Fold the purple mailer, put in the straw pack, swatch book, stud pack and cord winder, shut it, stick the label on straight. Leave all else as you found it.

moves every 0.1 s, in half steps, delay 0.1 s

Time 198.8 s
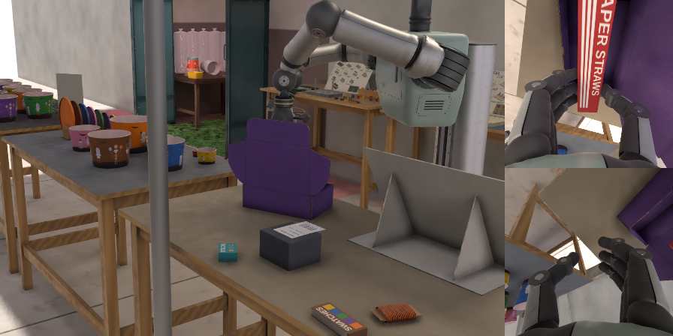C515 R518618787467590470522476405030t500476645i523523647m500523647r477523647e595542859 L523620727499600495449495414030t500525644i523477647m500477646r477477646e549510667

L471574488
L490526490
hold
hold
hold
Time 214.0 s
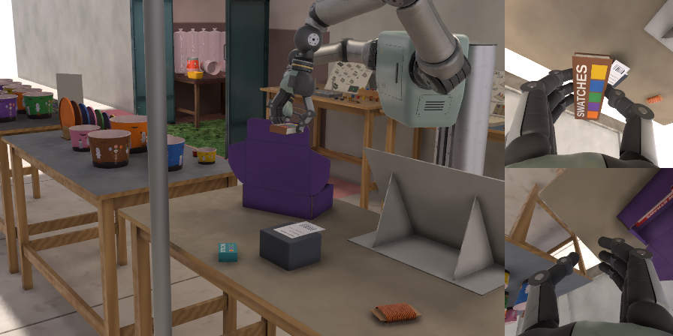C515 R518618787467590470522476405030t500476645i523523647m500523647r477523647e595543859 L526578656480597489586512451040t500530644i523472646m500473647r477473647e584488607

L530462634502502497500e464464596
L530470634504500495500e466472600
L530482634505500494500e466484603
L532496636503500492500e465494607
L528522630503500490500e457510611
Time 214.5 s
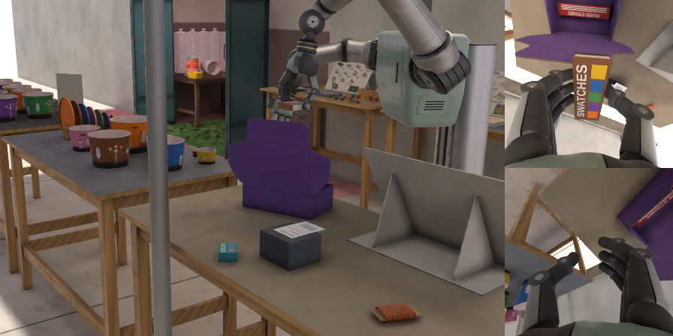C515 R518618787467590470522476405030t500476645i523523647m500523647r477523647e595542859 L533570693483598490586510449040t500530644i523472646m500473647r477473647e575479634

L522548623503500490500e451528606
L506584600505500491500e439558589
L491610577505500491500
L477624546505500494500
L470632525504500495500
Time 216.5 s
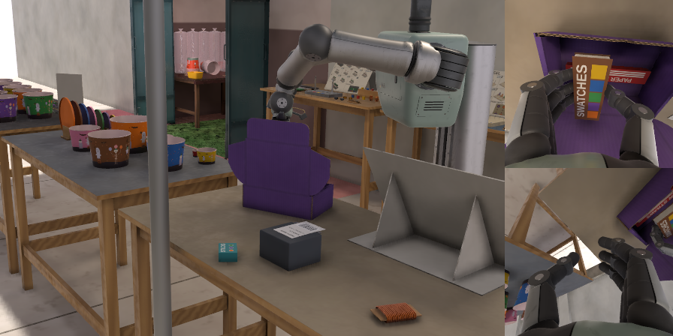C515 R518618787468590470523476405030t500476645i523523647m500523647r477523647e595543859 L521633727496600494586500450040t500530644i523472646m500473647r477473647e545526668

hold
L502500497
L505510494
L507524490
L505544494
L502558497e494552508
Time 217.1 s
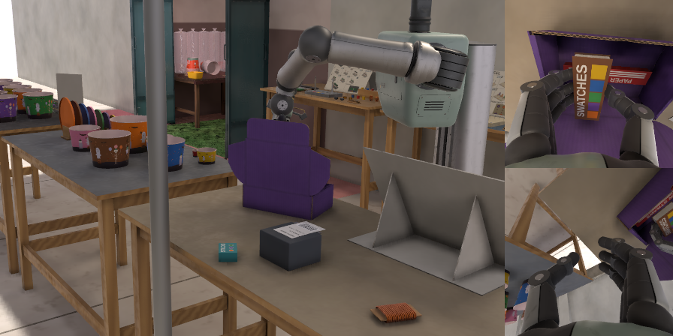C515 R518618787467590470522476405030t500476645i523523647m500523647r477523647e595543859 L522635726496600494586500450040t500530644i523472646m500473647r477473647e545528668

L503552500e495554506
L504534498e500542507
Re497502500 L504520498
L502510497
hold
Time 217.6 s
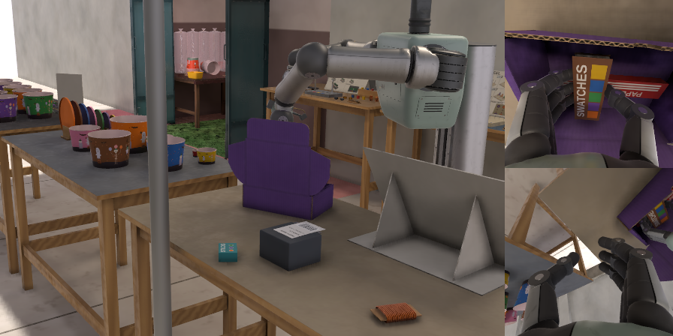C515 R518618787468590470522476405030t500476645i523523647m500523647r477523647e595543859 L522648725497600494586500450040t500530644i523472646m500473647r477473647e544538669

hold
R501498498
hold
L503498500
hold
L504498501
hold
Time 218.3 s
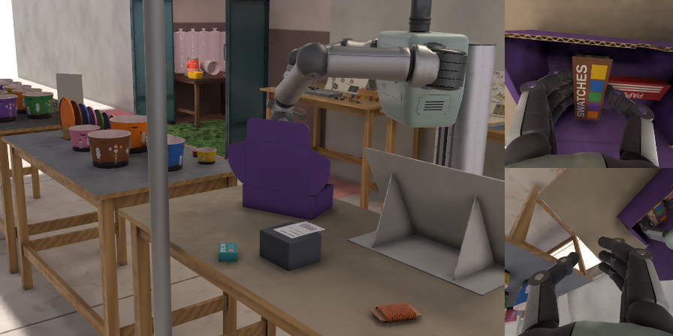C515 R518618787467590470522476405030t500476645i523523647m500523647r477523647e595543859 L522649725496600495586500450040t500530644i523472646m500473647r477473647e544538669

L504498501
hold
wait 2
Lt500493499i500504500m500505499r500504499
L502496497t500501500i500501500m500501500r500501500
Li500499500m500499500r500499500
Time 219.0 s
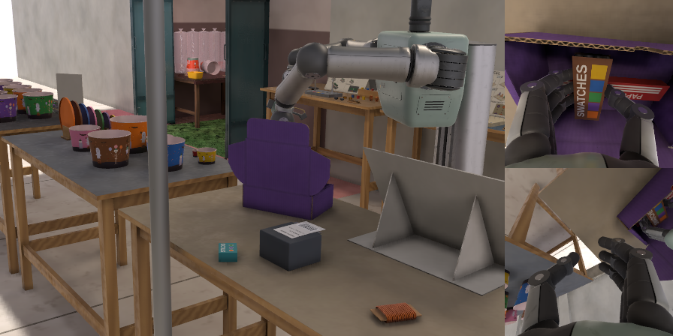C515 R518618787467590470522476405030t500476645i523523647m500523647r477523647e595543859 L522649726496600495586500450040t500530644i523472646m500473647r477473647e544538669

hold
Lt500500499i500499500m500499500r500499500
Lt500501500i500498500m500498500r500498500
Lt500505500i500495500m500495500r500494500
Lt500509500i500491500m500491500r500488500
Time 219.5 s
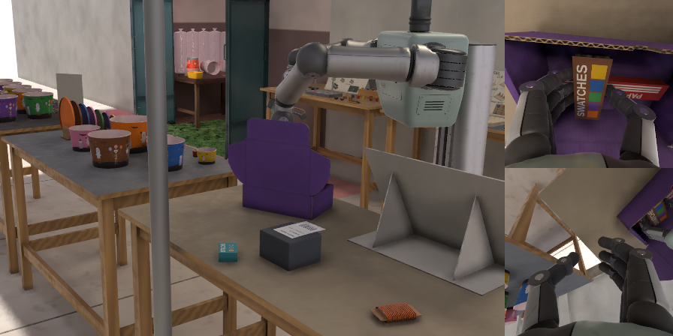C515 R518618787467590470522476405030t500476645i523523647m500523647r477523647e595543859 L522648726496600495586500450044t500533644i523471646m500471647r477471647e544538669

Lt500512500i500489500m500488500r500488500
Lt500511500i500489500m500488500r500489500
Lt500507500i500492500
hold
hold
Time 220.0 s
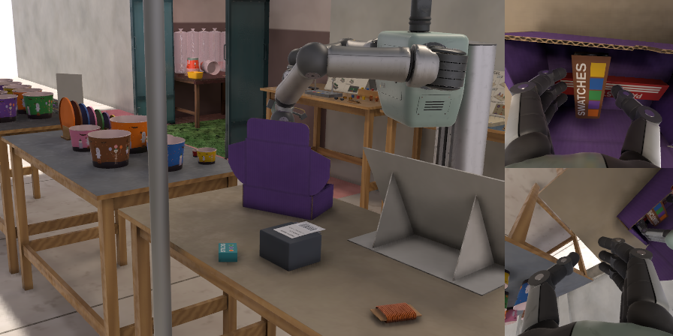C515 R518618787467590470522476405030t500476645i523523647m500523647r477523647e595543859 L522648726496600494586500450071t500545645i523457646m500457647r477456647e544538669

hold
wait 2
L503490500
L503478500
L503458500
L504436501
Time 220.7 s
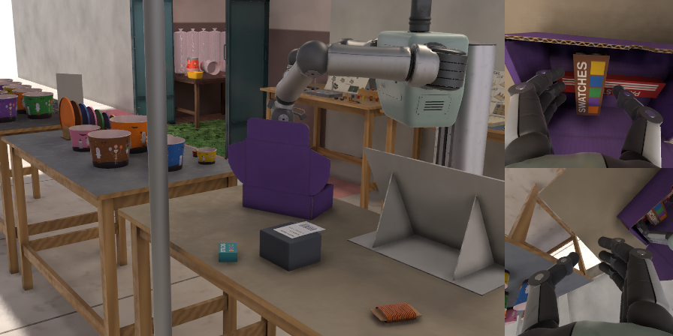C515 R518618787467590470522476405030t500476645i523523647m500523647r477523647e595543859 L522645726496600495586500450073t500546645i523455646m500455647r477455647e544537669

L505410504
L508386503
L510368500e516418489
L512364494e528396494
L513368487e534396488
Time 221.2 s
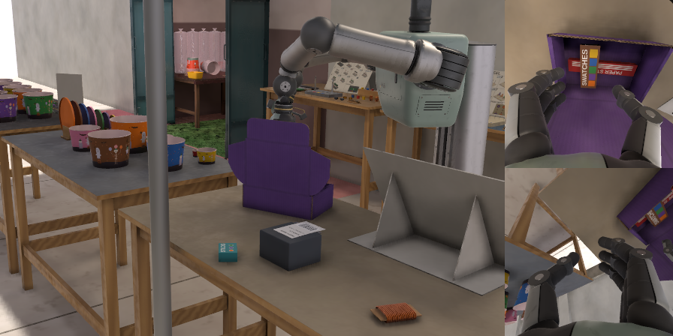C515 R518618787468590470523476406030t500476645i523523647m500523647r477523647e595543859 L524617727496600495586501450073t500547645i523455646m500455647r477455647e546521664

L510370477e543396483
L506374459e546404470
L501378443e550412458
L494394422e554422446
L484418402e547444435
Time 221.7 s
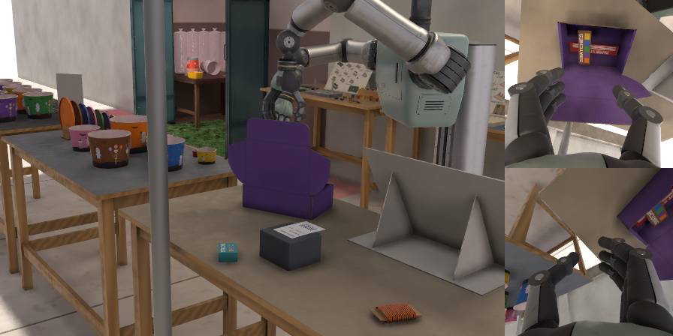C515 R518618787467590470523476406030t500476645i523523647m500523647r477523647e595543859 L525583717496600495586501450073t500547645i523455646m500455647r477455647e558493656

L474444386498496499500e535468428
L466472378498490499500e525488428
L462498375498484499500e526490440
L458516374500480500500e520498445
L459528380499482502500
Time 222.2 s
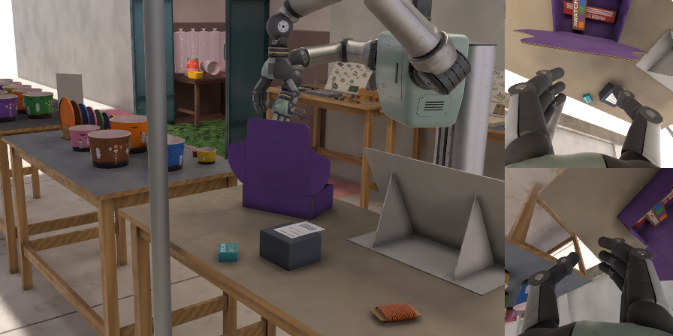C515 R518618787468590470523476405030t500476645i523523647m500523647r477523647e595543859 L517574685497600494591500458073t500547645i523455646m500455647r477455647e568484636

L456540383499482502500
L455550385498482499500
L456558390498484499500
L458564394499484502500
L458570397499484502500
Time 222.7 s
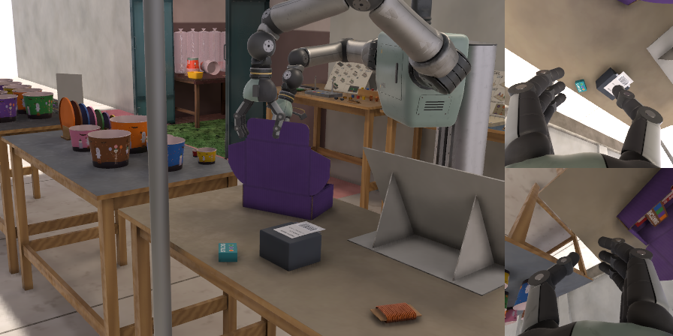C515 R518618787467590470522476405030t500476645i523523647m500523647r477523647e595543859 L504587654499600494596499473073t500547645i523455646m500455647r477455647e568492622

L458576400499484502500e474570468
L459582403499484502500e474576472
L460586408499486502500e471582478
L460590414499486502500e471586485
L465600420499484502500e470594492
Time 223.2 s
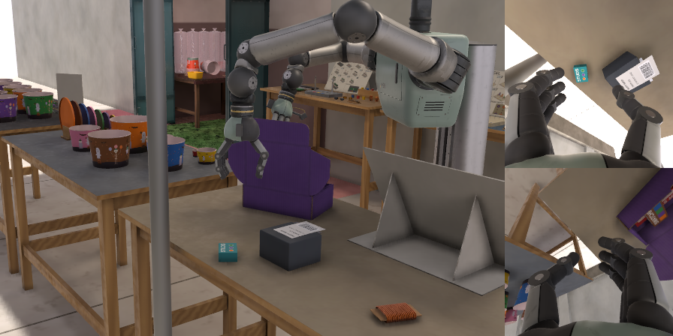C515 R518618787467590470522476405030t500476645i523523647m500523647r477523647e595543859 L492609628500600494599499487073t500547645i523455646m500455647r477455647e562511614

L471606430499482502500e468598506
L474614442499482502500e471606511
L481618460499482502500
L490596477499484502500
L498546493
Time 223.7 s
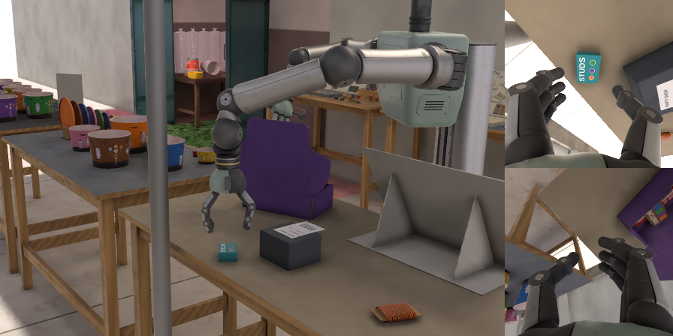C515 R518618787467590470522476405030t500476645i523523647m500523647r477523647e595542860 L485639612502600493600499504073t500547645i523455646m500455647r477455647e554537615

hold
hold
hold
hold
L500500500
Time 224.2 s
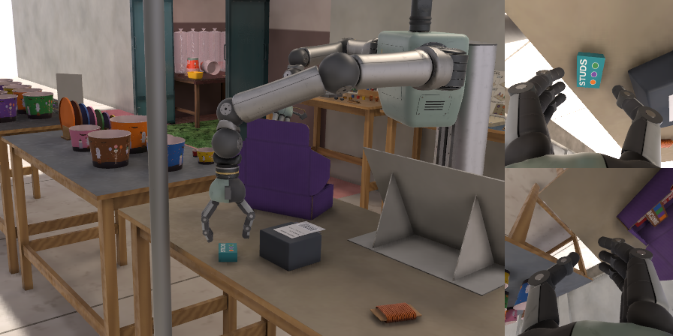C515 R518618787467590470522476405030t500476645i523523647m500523647r477523647e595542860 L484642612500600493600500506073t500547645i523455646m500455647r477455647e553541616

L500500500
hold
hold
hold
L502528504t500496500i500504500m500503500r500503500
L502556507t500494500i500505500m500505500r500505500
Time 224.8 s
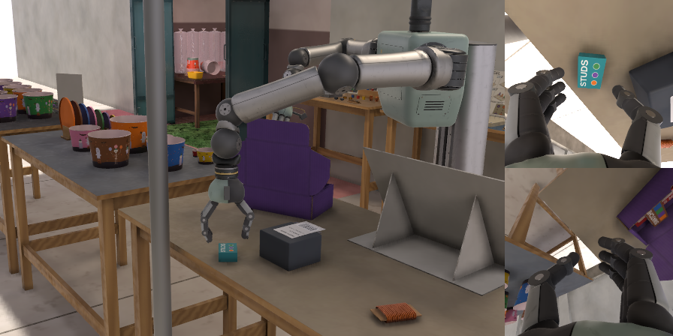C515 R518618787467590470522476405030t500476645i523523647m500523647r477523647e595542859 L484642612500600493600500506073t500547645i523455646m500455647r477455647e553542617

L504556505i500505500e494552521
L502538501t500495500i500505500m500505500r500505500
L504524498t500495500i500505500m500505500r500505500
L503512500t500495500i500505500m500505500r500505500
Lt500495500i500505500m500505500r500505500
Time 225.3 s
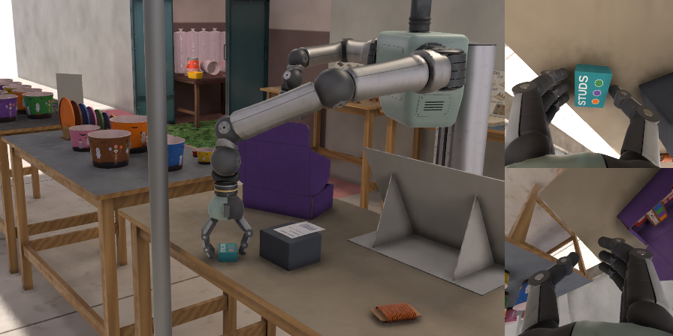C515 R518618787468590470522476405030t500476645i523523647m500523647r477523647e595543859 L483654614501600493600500506062t500541645i523461646m500461647r477461647e552551621

Lt500495501i500505501m500505500r500505500
Lt500495500i500505500m500505500r500505500
Lt500495500i500505500m500505500r500505500
L506502499t500495500i500505500m500505500r500505500
Lt500495500i500505500m500506500r500506500
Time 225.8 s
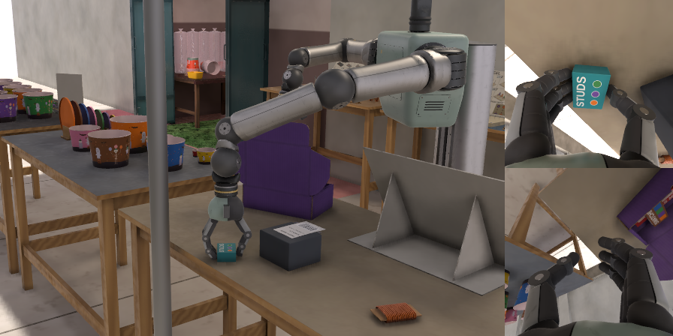C515 R518618787467590470522476405030t500476645i523523647m500523647r477523647e595543859 L483655614500600493600500506047t500534645i523467647m500469647r477468647e552551621

Lt500501500i500505500m500501500r500501500
Lt500501500i500505500
Li500505500
Li500505500
Lt500496499i500502500m500503499r500503499
Lt500489498i500504499m500506499r500506499
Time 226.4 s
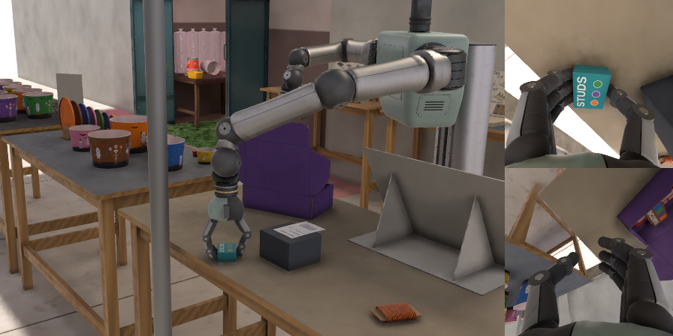C515 R518618787467590470522476405030t500476645i523523647m500523647r477523647e595543860 L483654614500600493600501506046t500534645i523471647m500470647r477470647e552551621

Lt500484496i500507498m500508498r500509498
Lt500484496i500508498m500509498
L506500499t500484496i500509498r500509498
Lm500509498
Lt500485496
L506498499
L506486499
L504466501500502500500
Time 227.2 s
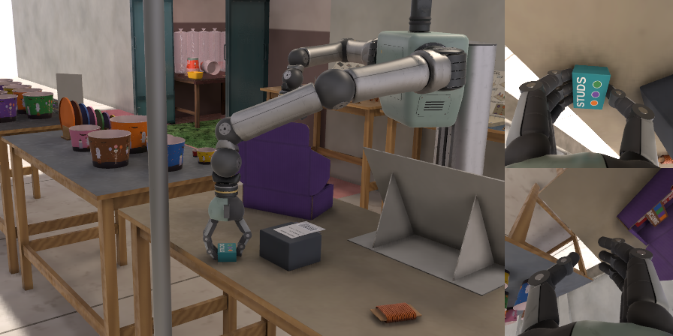C515 R518618787467590470522476405030t500476645i523523647m500523647r477523647e595543860 L483655614500600493600500506042t500532645i523471646m500471647r477471647e552551620

L508424516502506501500
L515386537502510501500
L524374557500512500500e515412477
L532380573500514500500e514418488
L535388582501514498500e512420501
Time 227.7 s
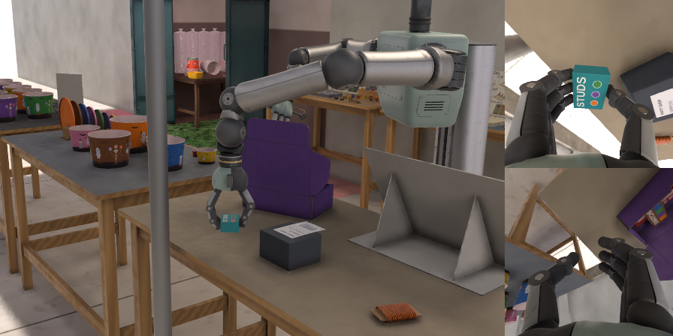C515 R518618787467590470523476405030t500476645i523523647m500523647r477523647e595543860 L486633621499600493600501499042t500532645i523471646m500471647r477471647e556536613

L536392591501512498500e508416516
L539400593501512498500e506416528
L544404597501512498500e509412537
L546404601501512498500e510416543
L548410602501512498500e509424550
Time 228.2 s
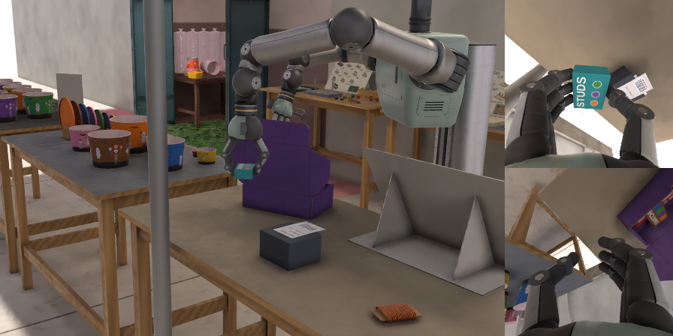C515 R518618787468590470522476405030t500476645i523523647m500523647r477523647e595543859 L496605645498600493599501487042t500532645i523471646m500471647r477471647e560512615

L551414605501512498500e513426555
L551420605501512498500e515430559
L552424606501512498500e512442560
L557428610501514498500e516444565
L562438613501516498500e519446567
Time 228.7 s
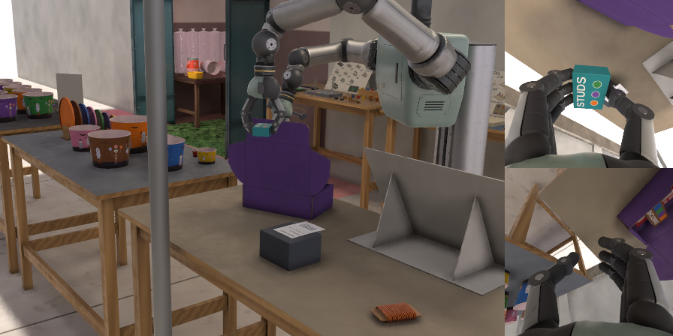C515 R518618787467590470523476405030t500476645i523523647m500523647r477523647e595543859 L509583674498600493597501476042t500532645i523471646m500471647r477471647e564493629

L566452614500516500500e514458567
L572476613500520500500e502478562
L575508606501522498500e490496555
L570554586503524500500
L560596559503522500500
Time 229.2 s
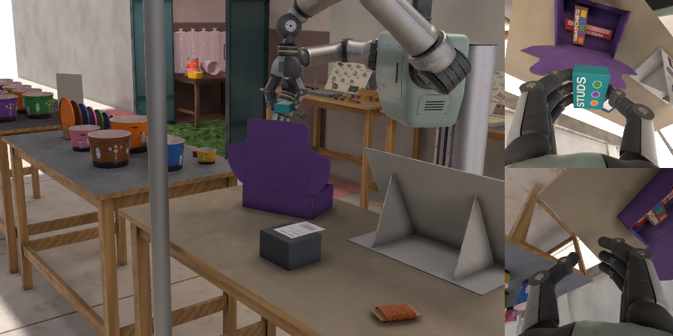C515 R518618787467590470522476405030t500476645i523523647m500523647r477523647e595542859 L527575705497600493591500459042t500532645i523471646m500471647r477471647e566483646

L544624531
L530636513501504498500
L519638502
L515638497
L511640496e460588525
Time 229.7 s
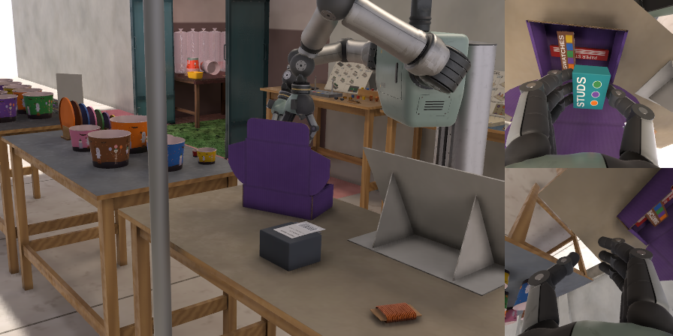C515 R518618787468590470522476405030t500476645i523523647m500523647r477523647e595542859 L537607714497600493587499450042t500532645i523471646m500471647r477471647e553501653

L508628496e469582527
L505582496e482552517
Le494520505
hold
hold
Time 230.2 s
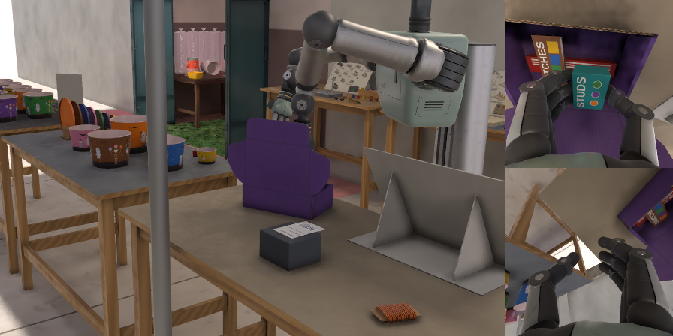C515 R518618787467590470522476405030t500476645i523523647m500523647r477523647e595543859 L538633713497600494587499450042t500532645i523471646m500471647r477471647e546517658

L502498497
hold
hold
L502498497
hold
hold
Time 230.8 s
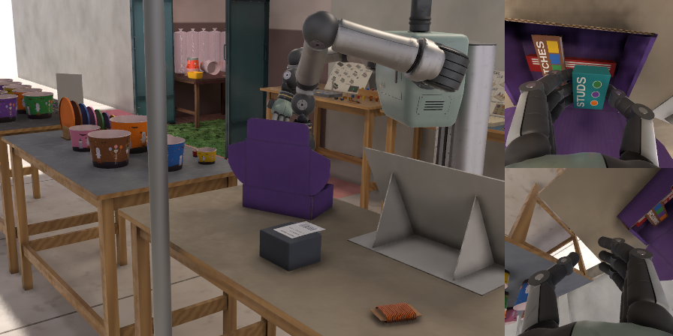C515 R518618787468590470522476405030t500476645i523523647m500523647r477523647e595543859 L538633713497600494587500450042t500532645i523471646m500471647r477471647e546517657

hold
L501512496
L499528494
L502548494
L502560497
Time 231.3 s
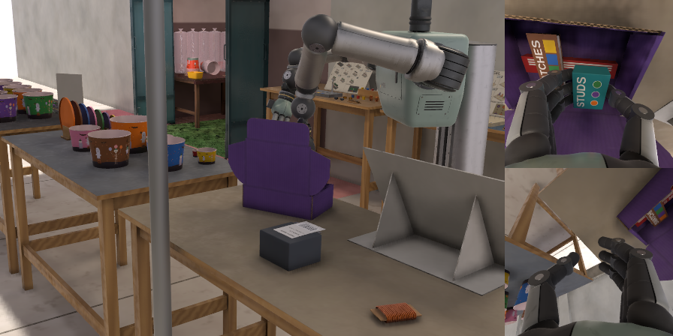C515 R518618787467590470522476405030t500476645i523523647m500523647r477523647e595543859 L538636712497600494587500450042t500532645i523471646m500471647r477471647e546519658

L501552498e488558499
L501534498e492548494
L504520498e495534496
L504512498e497522498
L501506498e498514499
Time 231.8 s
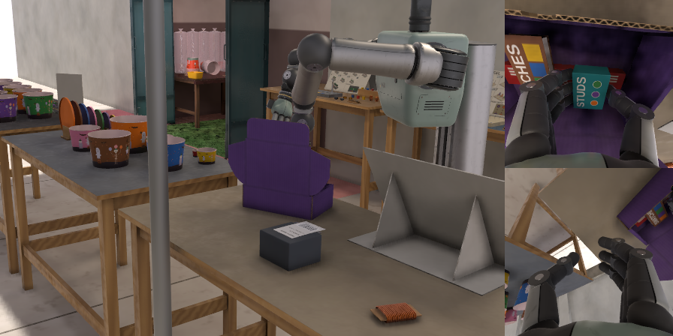C515 R518618787467590470523476405030t500476645i523523647m500523647r477523647e595542859 L538648712497600494587500450042t500532645i523471646m500471647r477471647e543532657

hold
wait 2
Lt500492498i500504499m500505499r500505499
Lt500501500i500501500m500501500r500501500e499510494
L503496500i500499500m500499500r500499500
hold
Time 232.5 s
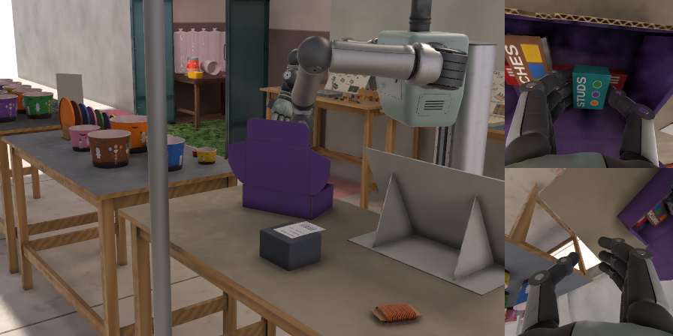C515 R518618787467590470522476405030t500476645i523523647m500523647r477523647e595542859 L538649712497600494587500450043t500532645i523471646m500471647r477471647e543534656

Lt500499500i500498500m500498500r500498500
Lt500501500
Lt500504500i500495500m500495500r500495500
Lt500509500i500492500m500491500r500491500
Lt500511500i500489500m500489500r500489500
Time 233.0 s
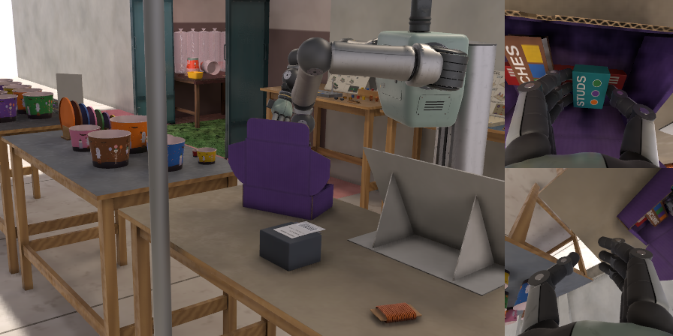C515 R518618787467590470522476405030t500476645i523523647m500523647r477523647e595543859 L538649712497600494587500450048t500535645i523468646m500468647r477468647e543534656

Lt500512500i500488500m500488500r500488500
Lt500509500i500490500m500490500r500490500
hold
hold
hold
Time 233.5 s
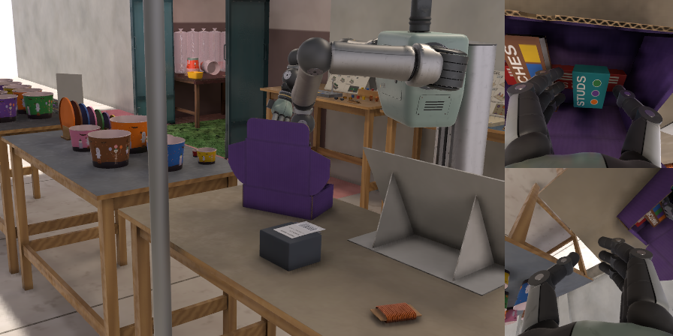C515 R518618787467590470522476405030t500476645i523523647m500523647r477523647e595543859 L538649712497600494587500450077t500548645i523454646m500453647r477453647e543534656

Le500508497
L502498497
L502490497e499508492
L501478498
L502460501
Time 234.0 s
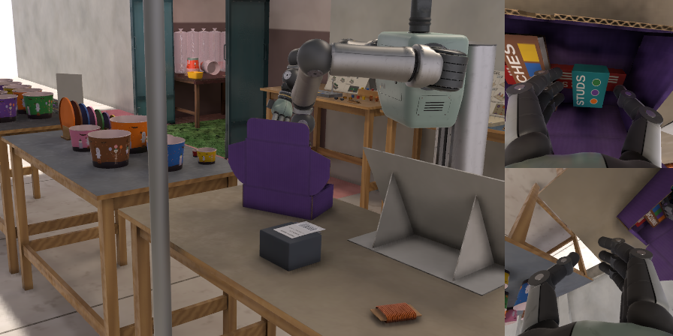C515 R518618787467590470522476405030t500476645i523523647m500523647r477523647e595543859 L538648712497600494586500450079t500549645i523453646m500452647r477452647e543535655

L503436502
L509408505500502503500e510436493
L518380503500506503500e519406495
L523362500499508502500e527396488
L522356491498508503500e533402480
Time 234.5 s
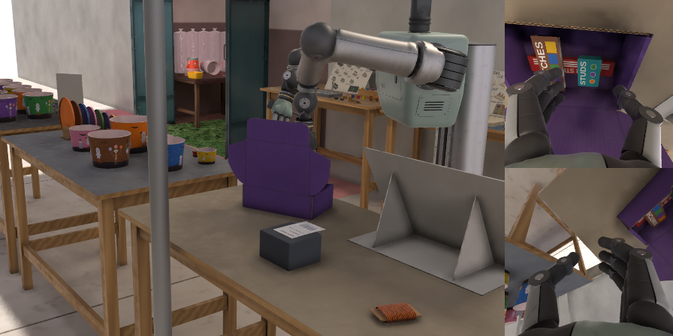C515 R518618787468590470522476406030t500476645i523523647m500523647r477523647e595543859 L539628713495600494585501448079t500549645i523453646m500452647r477452647e546521652

L516360479496510505500e544402473
L510364467496510505500e563386468
L505368451497512508500e579382457
L501376433494514511500e581406441
L494392412493516512500e586422430
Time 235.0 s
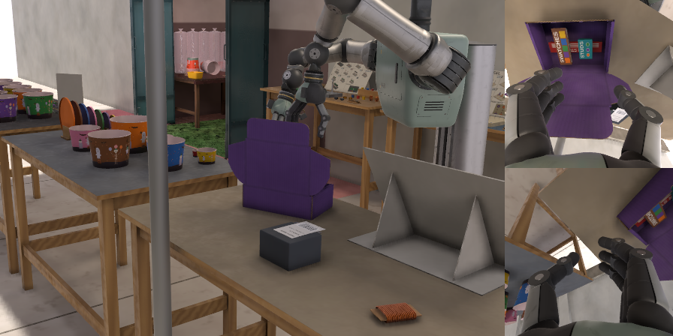C515 R518618787468590470523476406030t500476645i523523647m500523647r477523647e595543859 L543591707489599493580505440079t500549645i523453646m500452647r477452647e560491643

L486414393491516511500e591438421
L480438376491516511500e582464409
L477466366491516511500e568496406
L473488361491516511500e574500411
L475508359491514511500e569514414
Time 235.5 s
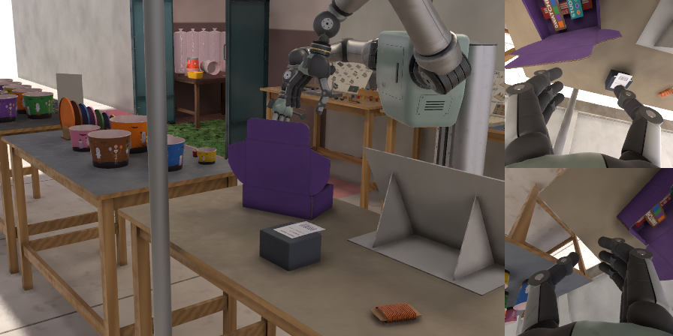C515 R518618787467590470523476406030t500476645i523523647m500523647r477523647e595542859 L539571681478597489571509430079t500549645i523453646m500452647r477452647e583479619

L478524362491514511500e554536410
L482536365491514508500e539564406
L485546365491514505500
L490556366492512504500
L494562370493512502500
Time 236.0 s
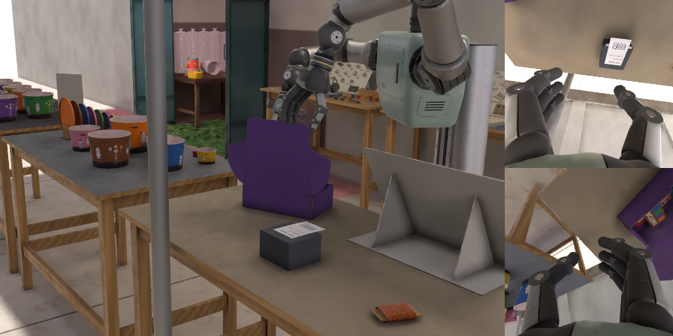C515 R518618787468590470522476406030t500476645i523523647m500523647r477523647e595543859 L532577641468594487558508419079t500549645i523453646m500452647r477452647e599491594

L498568372494512501500e556590430
L502572376496512499500e556600440
L509576380495514496500e554614446
L517580379495514494500e560616455
L523580381495512494500e562606469
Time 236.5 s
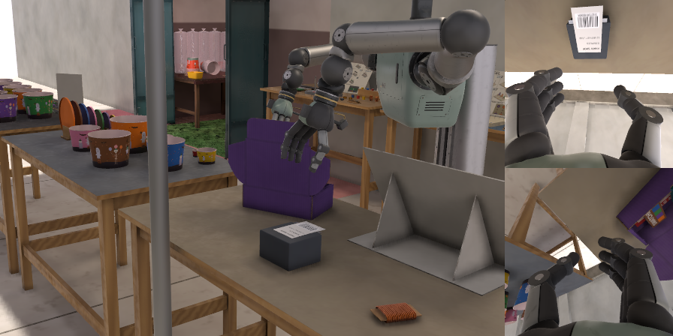C515 R518618787467590470523476405030t500476645i523523647m500523647r477523647e595543859 L532594610467593488548506413079t500549645i523453646m500452647r477452647e615519575

L532584383496514492500e559588482
L540582389497514490500e553564490
L546578394499514489500
L558578396501516486500
L564574400501516486500
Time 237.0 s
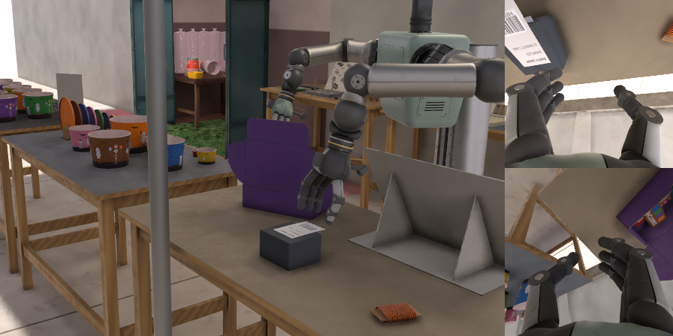C515 R518618787467590470523476405030t500476645i523523647m500523647r477523647e595543859 L541618577474596491535501406079t500549645i523453646m500452647r477452647e631541571

L573572402502514484500
L582564404502510484500
L588554406504504485500e518506499
L593544405503500487500e516502499
L594534404501500488500e513502500
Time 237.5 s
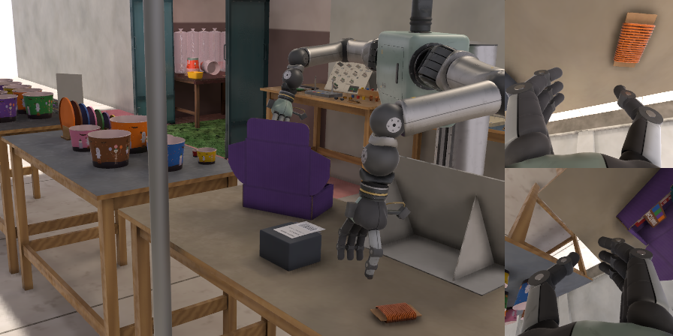C515 R518618787467590470523476405030t500476645i523523647m500523647r477523647e595543859 L561637550487599497524500403079t500549645i523453646m500452647r477452647e638546571

L575522422500500493500e508500499
L534508466
L506500495
hold
hold
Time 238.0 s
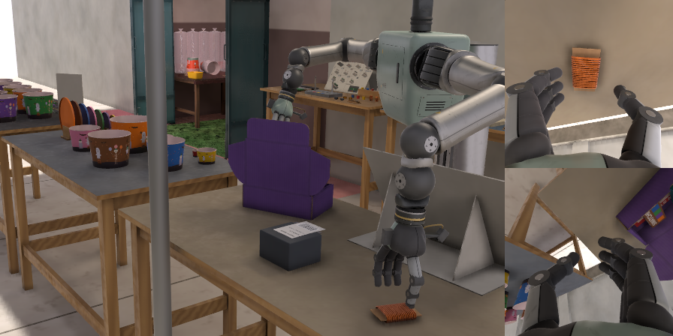C515 R518617787467590470523477405030t500476645i523523647m500523647r477523647e595543859 L576643535493600499524501403079t500549645i523453646m500452647r477452647e641546571

hold
hold
L502496504
hold
hold
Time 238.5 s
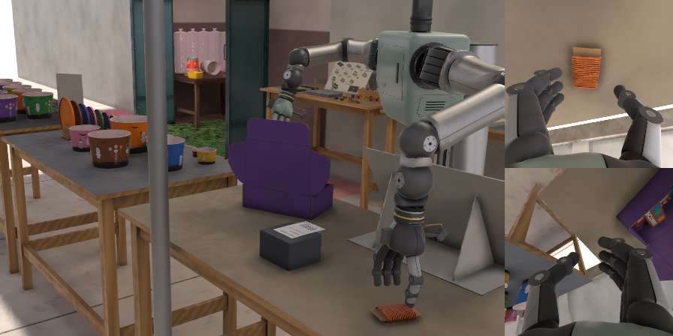C515 R518618787467590470523476405030t500476645i523523647m500523647r477523647e595543859 L576643535493600498525500403079t500549645i523453646m500452647r477452647e641546571

hold
L502528507500496500500t500495500i500504500m500503500r500503500
L504554511500494500500t500494500i500506500m500505500r500504500
L504554508r500504500
L502538504i500505500m500505500r500505500
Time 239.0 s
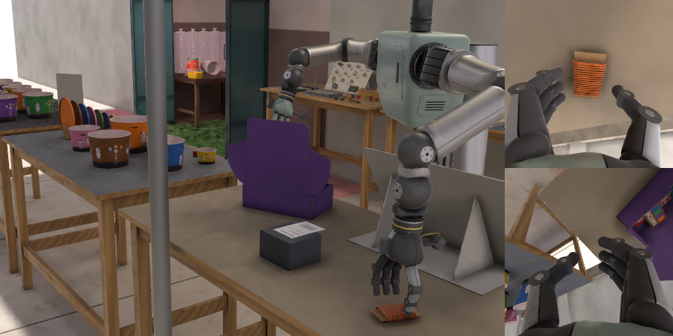C515 R518618787467590470522476405030t500476645i523523647m500523647r477523647e595543859 L576650537493600498527500404072t500545645i523456646m500455647r477455647e639546571

L502522501t500498500i500505500m500505500r500505500
L503510500t500496500i500505500m500505500r500505500
L502504501t500496500i500505500m500505500r500505500
L503500502t500495500i500505500m500505500r500505500
Lt500495500i500505500m500505500r500505500
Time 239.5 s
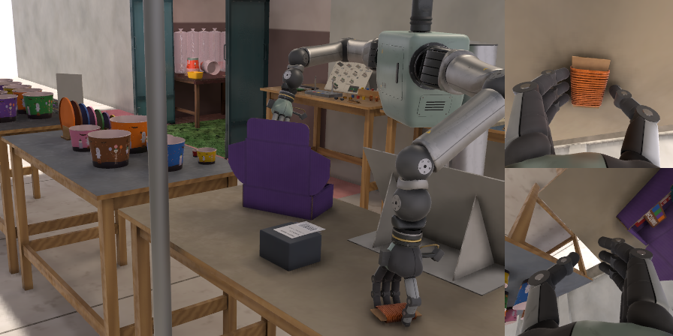C515 R518618787467590470523476405030t500476645i523523647m500523647r477523647e595543859 L576655537493600498527500404061t500541645i523463646m500462647r477462647e636546571

Lt500495500i500505500m500505500r500505500
Lt500495500i500505500m500505500r500505500
Lt500495500i500505500m500505500r500505500
Lt500500499i500499500m500505500r500506500
Lt500496500i500501500m500501500r500502500
Lt500490498i500504499m500503499r500503499
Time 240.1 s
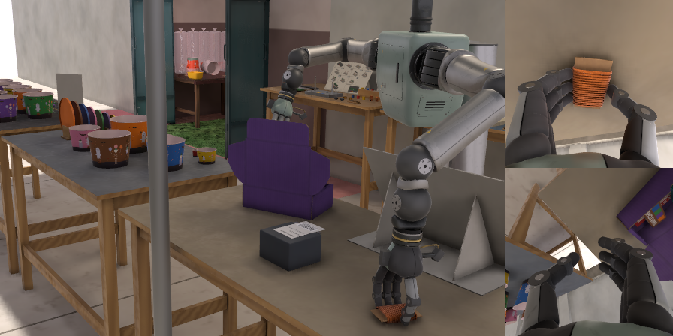C515 R518618787467590470522476405030t500476645i523523647m500523647r477523647e595543859 L576655537493600498527500404051t500537645i523468647m500468647r477468647e637546571

Lt500483496i500508498m500506498r500506498
L502496501t500483496m500508498r500508498
L502484501i500508499
L495470509m500509499r500509499
L469458547
